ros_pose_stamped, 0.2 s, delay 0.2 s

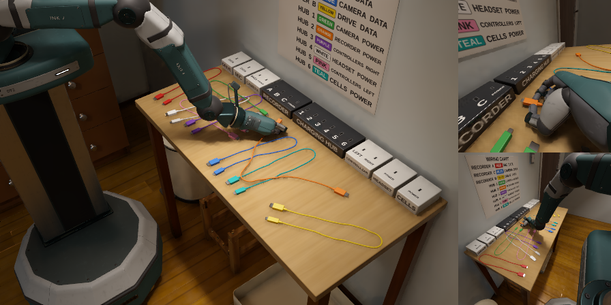R 413 619 -2, -15 78 -61, 98 20 2, 1, tips 18 35 106, 19 58 108, 6 44 62. Base. Camera 1234 -84 897, -62 39 -68, 57 82 -5
pose: {position: {x: 0.4126, y: 0.6191, z: -0.0016}, orientation: {x: -0.566, y: -0.697, z: -0.284, w: 0.335}}
gripper: {position: 0.0011}
thumb: {thumb_x: 0.0178, thumb_y: 0.0354, thumb_z: 0.1057}
index: {index_x: 0.0192, index_y: 0.0585, index_z: 0.1083}
middle: {middle_x: 0.0059, middle_y: 0.0445, middle_z: 0.0624}
base: {forward: 0.0000, left: 0.0000, turn_left: 0.000}

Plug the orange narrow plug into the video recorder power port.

pose: {position: {x: 0.4106, y: 0.6194, z: 0.0002}, orientation: {x: -0.568, y: -0.696, z: -0.282, w: 0.336}}
gripper: {position: 0.0001}
thumb: {thumb_x: 0.0193, thumb_y: 0.0519, thumb_z: 0.0962}
index: {index_x: 0.0216, index_y: 0.0433, index_z: 0.0988}
middle: {middle_x: 0.0062, middle_y: 0.0447, middle_z: 0.0630}
